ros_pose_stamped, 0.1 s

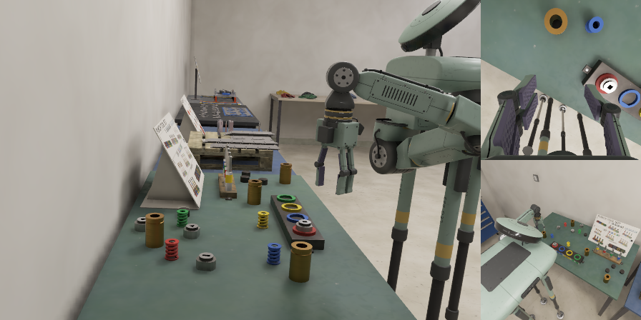R 501 295 214, -1 0 -100, 53 -84 0, 63. Base. Camera 806 1280 485, -9 -97 -22, -100 8 5
pose: {position: {x: 0.5012, y: 0.2946, z: 0.2140}, orientation: {x: -0.960, y: -0.279, z: 0.003, w: 0.000}}
gripper: {position: 0.0634}
base: {forward: 0.0000, left: 0.0000, turn_left: 0.000}

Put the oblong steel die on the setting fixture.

pose: {position: {x: 0.5474, y: 0.2964, z: 0.1930}, orientation: {x: -0.990, y: -0.142, z: 0.003, w: 0.001}}
base: {forward: 0.0001, left: -0.0001, turn_left: 0.000}
